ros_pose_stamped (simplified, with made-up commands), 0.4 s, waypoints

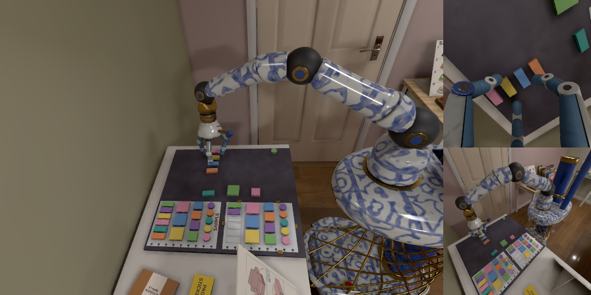R 644 -115 44, 0 20 -98, 87 48 10, 58, tips 0 -37 146, 32 19 146, -32 19 147. Base. Camera 473 565 715, 14 -72 -68, -99 -9 -11
pose: {position: {x: 0.6445, y: -0.1149, z: 0.0442}, orientation: {x: -0.502, y: -0.859, z: -0.086, w: 0.048}}
gripper: {position: 0.0584}
thumb: {thumb_x: 0.0000, thumb_y: -0.0370, thumb_z: 0.1463}
index: {index_x: 0.0322, index_y: 0.0190, index_z: 0.1465}
middle: {middle_x: -0.0322, middle_y: 0.0187, middle_z: 0.1465}
base: {forward: 0.0000, left: 0.0000, turn_left: 0.000}

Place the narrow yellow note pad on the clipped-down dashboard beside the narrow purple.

pose: {position: {x: 0.6467, y: -0.1149, z: 0.0307}, orientation: {x: -0.506, y: -0.857, z: -0.086, w: 0.048}}
gripper: {position: 0.0574}
thumb: {thumb_x: 0.0000, thumb_y: -0.0360, thumb_z: 0.1463}
index: {index_x: 0.0317, index_y: 0.0184, index_z: 0.1467}
middle: {middle_x: -0.0317, middle_y: 0.0190, middle_z: 0.1464}
base: {forward: 0.0000, left: 0.0002, turn_left: 0.000}
